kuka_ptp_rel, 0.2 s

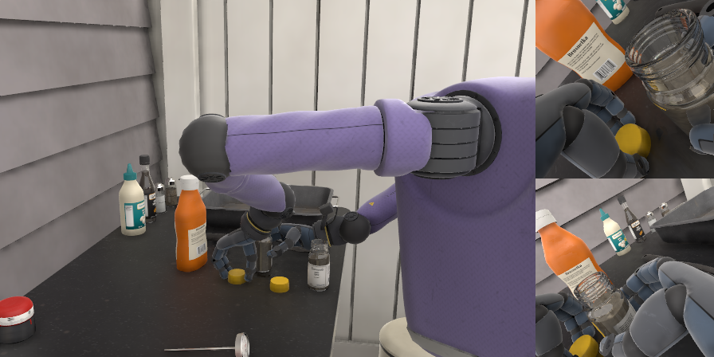R joints 74 -12 -110 62 -28 -30 -172, 519 260 46, 1 94 -35, 100 0 1, 39, tips 17 10 106, 26 65 107, 7 65 107. L joints 99 59 -123 117 33 -71 112, 500 344 17, -1 1 -100, -85 -53 0, 34, tips 17 -12 106, 26 -61 107, 7 -61 107. Torso joints 251. Camera -365 842 488, 80 -54 -26, -55 -83 1

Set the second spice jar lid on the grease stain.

R: GRIP(59.4)
R: SET_thumb({thumb_x 0.1, thumb_y -12.9, thumb_z -1.0})
R: SET_index({index_x 0.0, index_y 15.7, index_z -1.0})
R: SET_middle({middle_x 0.0, middle_y 15.7, middle_z -1.0})
L: GRIP(53.3)
L: SET_thumb({thumb_x -0.2, thumb_y 12.1, thumb_z -0.9})
L: SET_index({index_x 0.0, index_y -15.5, index_z 0.1})
L: SET_middle({middle_x 0.0, middle_y -15.5, middle_z 0.1})
